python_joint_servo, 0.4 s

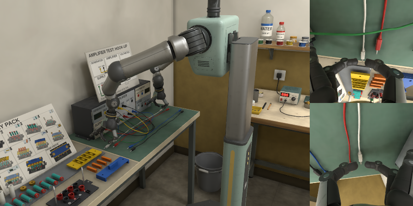R joints 67 34 -105 80 -68 -27 141, 516 -286 32, 6 -25 -97, 100 -5 8, 14, tips 0 -17 129, 23 103 129, 0 15 131, -23 103 129. L joints 68 35 -106 75 -63 -24 130, 545 310 30, 9 24 -97, -100 5 -8, 14, tips 0 17 129, 23 -103 129, 0 -15 130, -23 -102 129. Torso joints 929. Base. Camera -407 1434 815, 46 -81 -36, -88 -48 -3
right.servo_j([1.178, 0.594, -1.834, 1.399, -1.182, -0.465, 2.462])
right.gripper.move(0.014)
right.move_thumb(0.000, -0.017, 0.129)
right.move_index(0.023, 0.103, 0.129)
right.move_middle(0.000, 0.015, 0.131)
right.move_ring(-0.023, 0.103, 0.129)
left.servo_j([1.195, 0.605, -1.851, 1.312, -1.105, -0.427, 2.261])
left.gripper.move(0.014)
left.move_thumb(0.000, 0.017, 0.129)
left.move_index(0.023, -0.103, 0.129)
left.move_middle(0.000, -0.015, 0.130)
left.move_ring(-0.023, -0.102, 0.129)
torso.move(0.929)
base.move(0.000, 0.000, 0.000)

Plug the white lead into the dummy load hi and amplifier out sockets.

right.servo_j([1.176, 0.593, -1.835, 1.398, -1.174, -0.471, 2.461])
left.servo_j([1.194, 0.605, -1.851, 1.311, -1.105, -0.426, 2.260])
left.move_ring(-0.023, -0.103, 0.128)
